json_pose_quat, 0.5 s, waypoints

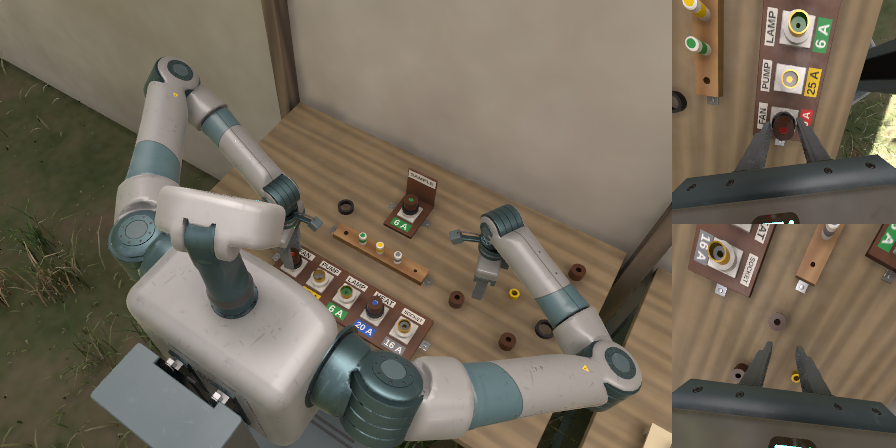R 554 -235 84, -1 0 -100, 96 27 -1, 43. L 382 210 66, 0 0 -100, -96 -28 0, 46. Base. Camera -150 -356 1292, 45 35 -82, 56 -83 -4
{"right": {"position": [0.554, -0.235, 0.084], "rotation": [0.006, -0.604, -0.797, 0.002], "gripper": 0.043}, "left": {"position": [0.382, 0.210, 0.066], "rotation": [0.002, 0.800, -0.601, -0.001], "gripper": 0.046}, "base": [0.000, 0.000, 0.000]}

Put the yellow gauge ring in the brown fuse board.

{"right": {"position": [0.623, -0.313, 0.060], "rotation": [0.000, -0.604, -0.797, 0.000]}, "base": [0.000, -0.001, 0.000]}
